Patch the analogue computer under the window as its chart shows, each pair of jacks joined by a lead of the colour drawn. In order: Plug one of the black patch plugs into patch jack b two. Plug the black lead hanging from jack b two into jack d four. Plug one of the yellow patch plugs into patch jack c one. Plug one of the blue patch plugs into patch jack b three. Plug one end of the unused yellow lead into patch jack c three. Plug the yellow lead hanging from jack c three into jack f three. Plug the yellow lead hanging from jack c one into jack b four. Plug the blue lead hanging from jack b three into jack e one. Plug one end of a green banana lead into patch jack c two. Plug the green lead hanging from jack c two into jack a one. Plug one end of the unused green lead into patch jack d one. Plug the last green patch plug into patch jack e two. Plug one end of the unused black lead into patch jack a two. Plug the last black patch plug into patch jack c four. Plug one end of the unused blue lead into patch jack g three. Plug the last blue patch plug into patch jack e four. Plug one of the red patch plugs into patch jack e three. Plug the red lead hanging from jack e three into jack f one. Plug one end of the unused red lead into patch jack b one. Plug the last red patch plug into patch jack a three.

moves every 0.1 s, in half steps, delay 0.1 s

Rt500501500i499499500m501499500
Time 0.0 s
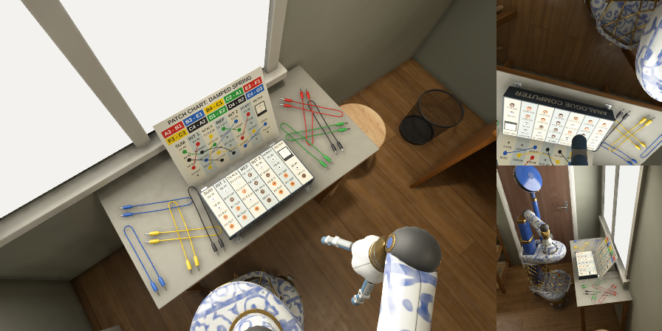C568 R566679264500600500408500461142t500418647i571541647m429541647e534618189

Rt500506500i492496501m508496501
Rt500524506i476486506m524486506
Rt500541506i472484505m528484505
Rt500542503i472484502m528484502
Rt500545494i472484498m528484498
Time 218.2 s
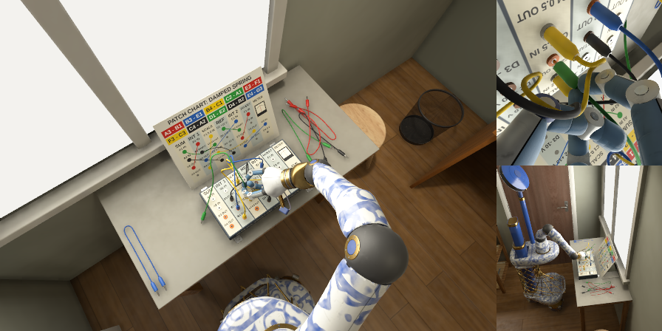C568 R501724323423564503436423502013t500528602i507503643m492503643e556626263

Ri480490486m521491485
hold
Ri482492487
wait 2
R504510498
R504518498
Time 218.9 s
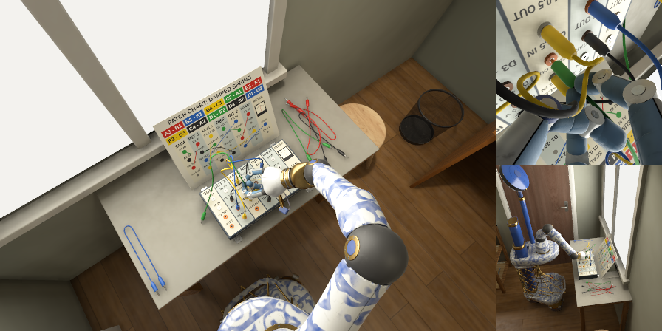C568 R501724323423564503436423502012t500528602i506501642m493501643e556626263

R504524500
R503530501
R503532501
R502532499
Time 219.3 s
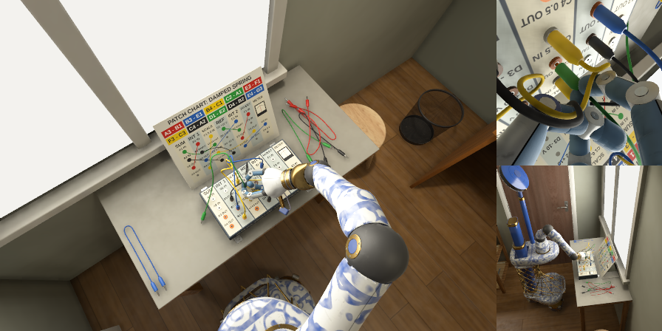C568 R501727323423563503437423502014t500528602i506505643m492505643e557628265

hold
hold
R500522500
hold
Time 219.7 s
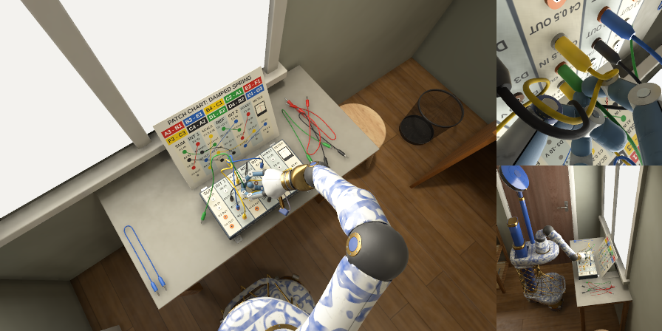C568 R502728323423563503437422502017t500528602i506508643m492508644e557629265

hold
Ri496496496m506496495
Ri511506499m489506499
Ri512505498m488505498
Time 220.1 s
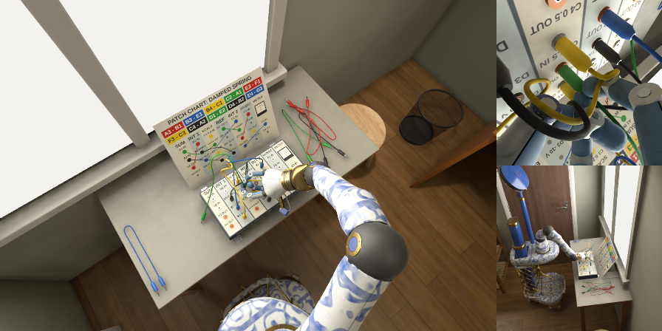C568 R502728323423563503437423502021t500528602i507511643m491511643e558630266

Ri513503497m487503497
Ri510502500m494501500
Ri503497504m501497503
Ri497494504m506495504
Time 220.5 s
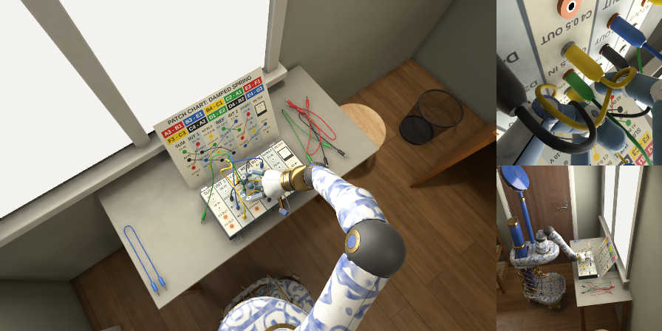C568 R502730323423564503436423503035t500528602i518515640m479514641e558630266

Ri496494504m505495504
Ri498496503
hold
Ri500497501
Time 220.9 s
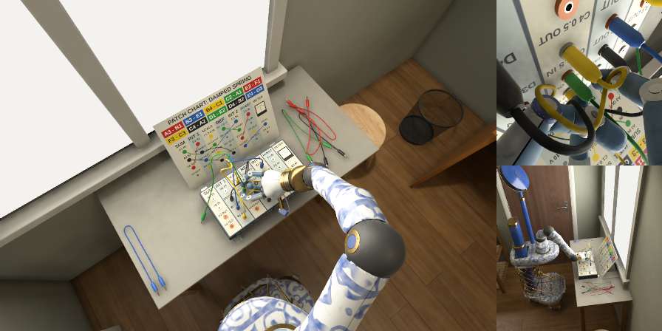C568 R501730323423564503436423503028t500528602i515512646m484509646e557630266

hold
R503500501
R517488499
R532470499
R543442498
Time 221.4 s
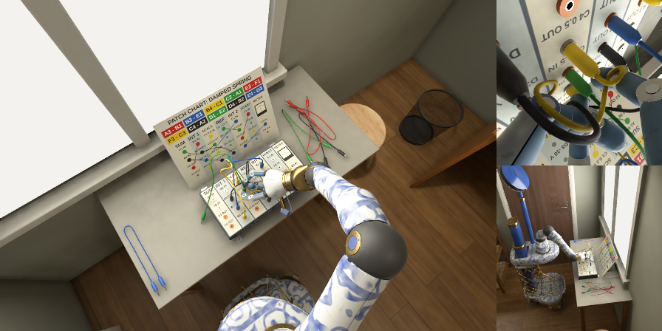C568 R504728323423564503436423503027t500528602i515511647m485509646e558629265

R543420498500500500500
R527412497492504497500
R508414499483510492500
R497448499486510493500
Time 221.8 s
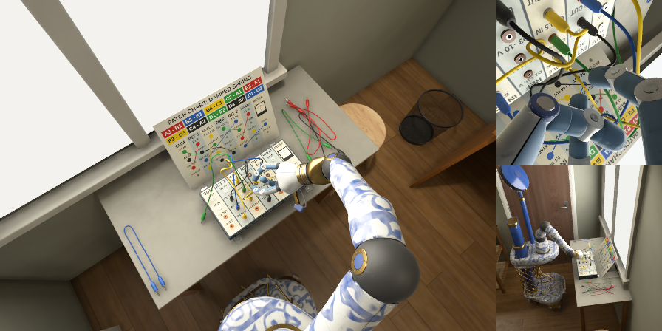C568 R511711322425566503435425508026t500528602i515509647m485509646e556621257

R497482499
hold
R500500500500500500500
R493488499493506494500
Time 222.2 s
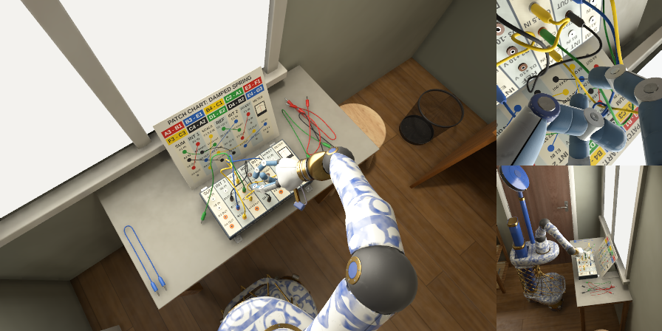C568 R511707322426568503433427513026t500528602i515509647m485509646e553617254

R488472497482516489500
R483464497476520486500
R481462497474520485500
R461466491463534477500
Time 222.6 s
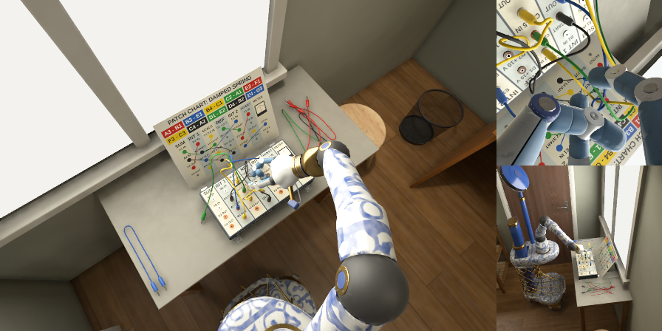C568 R508701321432574501430435531026t500528602i515509647m485509646e547613251

R435472481449554466500
R417482476446566458500
R412494476449572455500
R412502476455576452500
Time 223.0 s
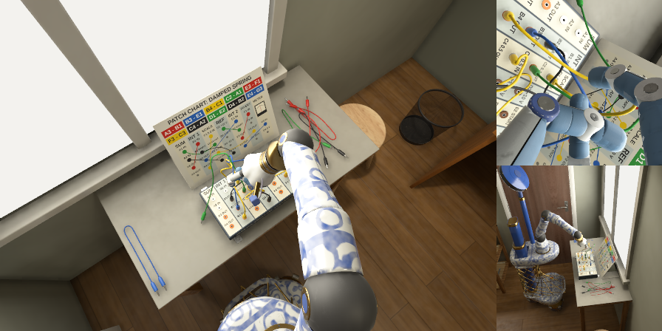C568 R494696317454588495440473575026t500528602i515509647m485509646e533608246

R412504476463578451500
R411508477469580450500
R412514476475582450500
R419532477483584446500
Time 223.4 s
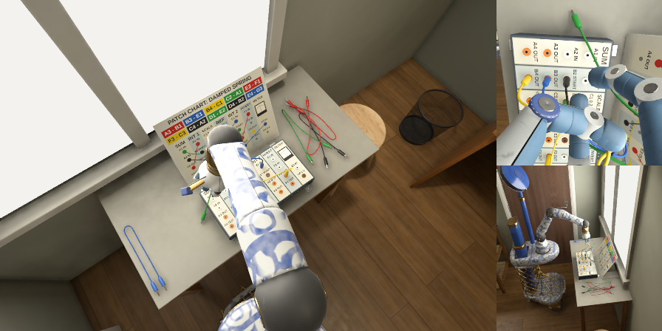C568 R476698311484598488492510599026t500528602i515509646m485509646e517609247

R430548481489584446500
R448566486496580447500
R471580493503574448500
R488586497505558458500
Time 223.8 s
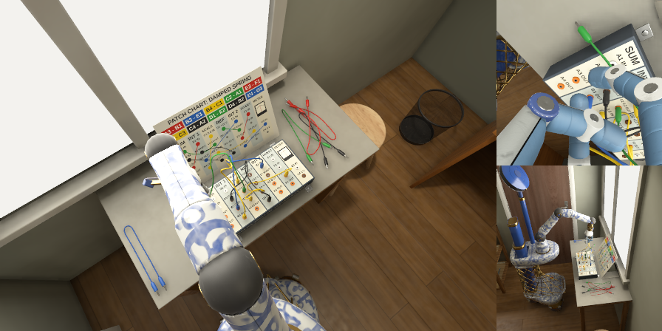C568 R463712307520596481560503580026t500528602i515509646m485509646e492623255

R497588497505540472500
R505574496504522485500
R506554493
R504530494
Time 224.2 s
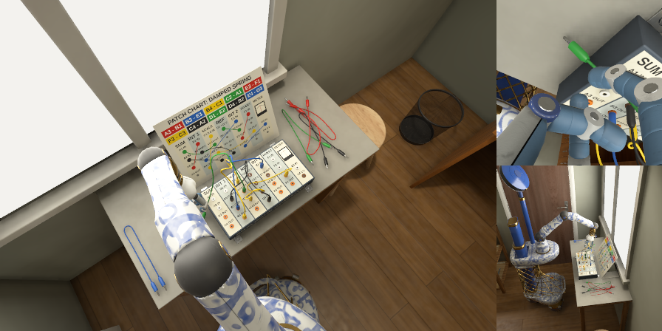C568 R463728306529593479575492566026t500528602i515509646m485509646e484632259

R501510497
hold
hold
R500500500
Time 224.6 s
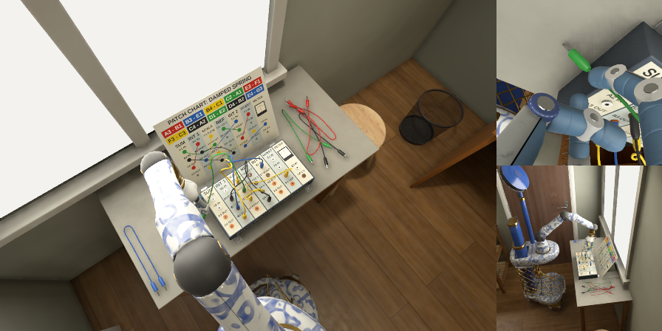C568 R464730306529593479574492566026t500528602i515509646m485509646e484632259

hold
R500510496500502500500
R499522492498504501500
R497532488496506502500
R499536487496506502500
